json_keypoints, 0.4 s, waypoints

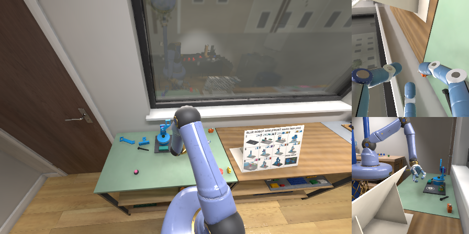R 504 -107 942, 38 -87 -32, 42 47 -78, 31, tips 0 -24 147, 21 11 146, -21 11 146. Base. Camera 24 144 1623, 74 -6 -66, -8 -100 0
{"arm": {"points": [458.9, -2.8, 980.5, 493.2, -119.2, 962.2, 514.9, -95.3, 922.5], "thumb": [0.0, -23.9, 146.7], "index": [20.5, 11.4, 146.3], "middle": [-20.5, 11.4, 146.3]}, "base": [0.0, 0.0, 0.000]}

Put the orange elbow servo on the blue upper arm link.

{"arm": {"points": [461.8, -70.7, 979.8, 412.2, -148.2, 898.6, 462.4, -159.7, 895.4], "thumb": [0.0, -23.8, 146.8], "index": [20.9, 11.6, 146.4], "middle": [-21.0, 11.6, 146.4]}}
